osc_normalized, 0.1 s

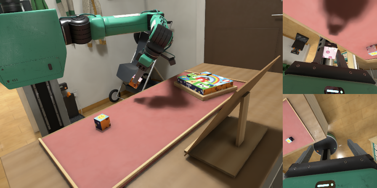R 514 -199 331, 0 0 -100, 0 -100 0, 110. L 356 395 111, -41 -39 -83, 69 -72 0, 39. Base. Camera 1077 73 385, -83 38 -41, 46 88 -11

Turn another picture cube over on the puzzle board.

[0.000, 0.000, 0.000, 0.000, 0.000, 0.000, -1.00, -0.020, 0.142, -0.013, -0.079, 0.055, 0.221, 0.36, 0.000, 0.000, 0.000]
